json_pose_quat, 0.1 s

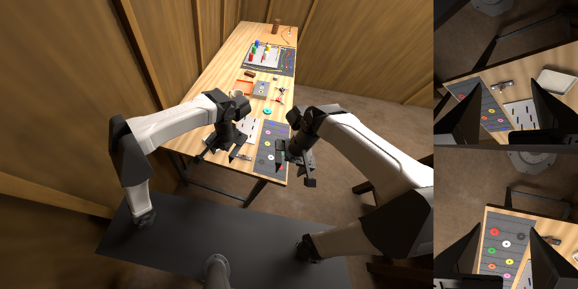R 290 -209 170, -1 -3 -100, 5 100 -3, 75. L 308 44 177, 9 -15 -98, 43 90 -10, 75. Camera 25 13 675, 56 10 -82, 18 -98 0
{"right": {"position": [0.290, -0.209, 0.170], "rotation": [0.005, -0.023, -1.000, 0.014], "gripper": 0.075}, "left": {"position": [0.308, 0.044, 0.177], "rotation": [0.061, 0.215, 0.973, -0.062], "gripper": 0.075}}

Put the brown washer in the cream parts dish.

{"right": {"position": [0.289, -0.217, 0.170], "rotation": [0.005, -0.017, -1.000, 0.014]}, "left": {"position": [0.329, 0.024, 0.167], "rotation": [0.078, 0.282, 0.953, -0.075]}}
